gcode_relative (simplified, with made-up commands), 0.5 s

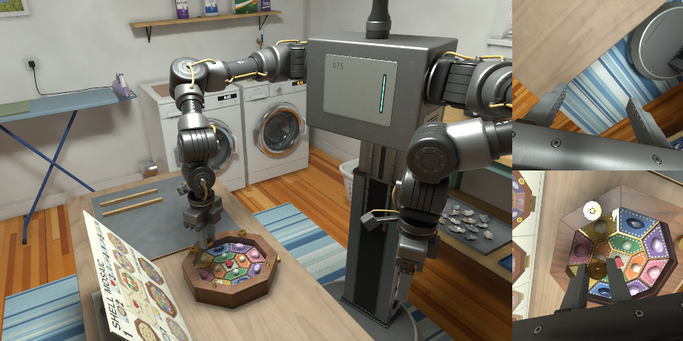R 558 -172 128, -1 0 -100, -97 -25 1, 24. L 430 317 214, 1 -3 -100, -93 -36 0, 80. Base. Camera 1020 529 763, -61 -65 -46, -71 70 -5

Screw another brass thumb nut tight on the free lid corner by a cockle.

T1 G91 G1 X44.9 Y69.9 Z-10.5 A0.1 B0.1 C25.1 S0.1
